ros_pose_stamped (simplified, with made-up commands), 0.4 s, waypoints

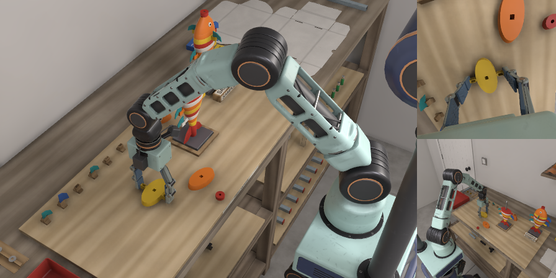R 525 120 36, 0 0 -100, -100 0 0, 87. Base. Camera -76 821 1121, 37 -61 -70, -85 -52 0
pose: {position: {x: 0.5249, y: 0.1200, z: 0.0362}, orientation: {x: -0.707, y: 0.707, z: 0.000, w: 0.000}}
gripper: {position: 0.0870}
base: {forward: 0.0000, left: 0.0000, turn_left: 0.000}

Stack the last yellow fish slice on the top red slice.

pose: {position: {x: 0.5172, y: 0.0433, z: 0.1677}, orientation: {x: -0.707, y: 0.707, z: 0.000, w: 0.001}}
gripper: {position: 0.0825}
base: {forward: -0.0001, left: 0.0001, turn_left: 0.000}
